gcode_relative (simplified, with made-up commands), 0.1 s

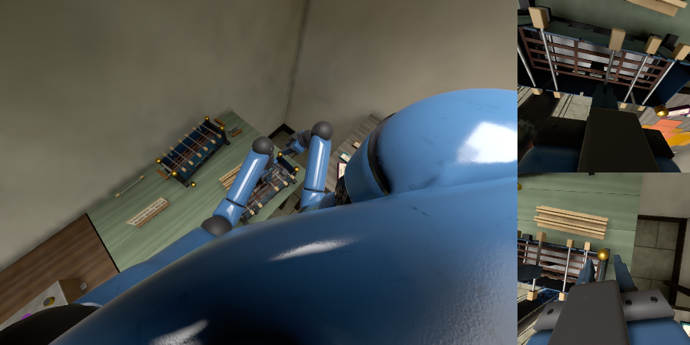R 445 -340 195, 40 30 -87, 59 -80 -1, 37. L 355 -197 159, -17 -5 -98, 30 -95 0, 4. Base. Camera 86 -25 890, 39 -18 -90, -42 -91 0

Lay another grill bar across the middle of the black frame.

T2 G91 G1 X0.1 Y0.4 Z-1.4 A0.0 B0.0 C0.0 S0.2
